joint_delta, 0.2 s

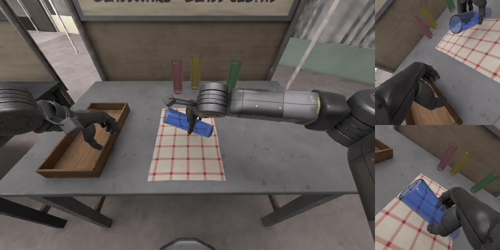R joints 105 27 -92 108 -124 74 -93, 539 -5 100, 5 17 -98, 100 5 6, 47, tips 15 8 124, 20 69 125, 4 71 126, -13 72 121, -28 66 110. L joints 109 76 -87 128 78 -67 36, 442 263 125, 0 0 -100, -94 34 0, 50, tips 15 -14 124, 21 -79 126, 4 -80 125, -12 -80 122, -27 -82 109. Torso joints 187. Base. Head 0 36. Camera 160 2 472, 71 0 -71, 0 -100 0

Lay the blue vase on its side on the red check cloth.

R514442461470482560489485t501532495i500482495m501489496r500497499l501499500 L500500500500500500500499t500500500i500500500m500499500r500500500l499500500 B500500500
